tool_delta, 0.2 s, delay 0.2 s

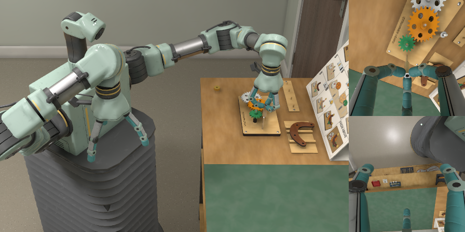R -163 852 967, 0 100 0, 59 0 81, 142, tips 0 -82 147, 71 41 147, -71 41 147. L 304 1056 1359, 0 100 0, 55 0 84, 9, tips 0 13 132, 10 -6 132, -11 -5 132. Base. Camera 1163, 0 63 78, 100 1 0

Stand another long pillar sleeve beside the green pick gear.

R500500500500500500500 L499499509500500500491t500495498i493504495m506505495 B500500500
